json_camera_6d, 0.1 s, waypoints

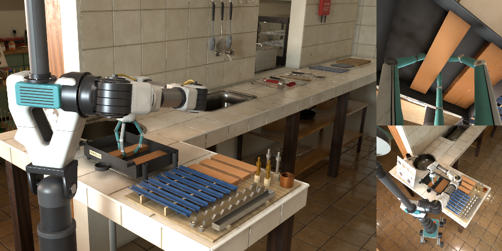R -264 115 1863, -2 95 30, 75 22 -63, 61, tips 0 -46 199, 27 17 198, -27 16 198. Base. Camera 743, 2 -95 -31
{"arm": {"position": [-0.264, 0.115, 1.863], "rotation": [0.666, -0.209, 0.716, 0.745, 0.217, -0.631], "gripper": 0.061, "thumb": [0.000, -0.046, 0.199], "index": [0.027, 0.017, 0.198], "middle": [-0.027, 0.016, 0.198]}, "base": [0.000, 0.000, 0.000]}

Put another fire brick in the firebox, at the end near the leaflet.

{"arm": {"position": [-0.309, 0.102, 1.901], "rotation": [0.673, -0.214, 0.708, 0.739, 0.227, -0.634], "gripper": 0.045, "thumb": [0.000, -0.027, 0.196], "index": [0.030, 0.007, 0.197], "middle": [-0.031, 0.007, 0.197]}, "base": [0.001, 0.000, 0.000]}
